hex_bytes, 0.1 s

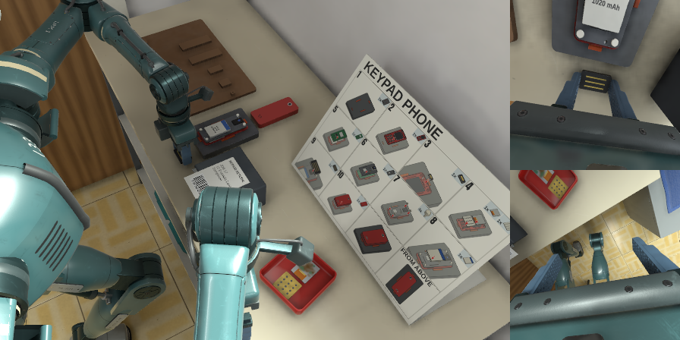R -27 621 248, 0 100 0, 21 0 -98, 110. L -166 828 671, 0 100 0, 48 0 -88, 44. Base. Camera 841, 0 80 60, 100 0 0

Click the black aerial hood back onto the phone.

8008008008008008000007FD7FE7D3800800800B88800800800
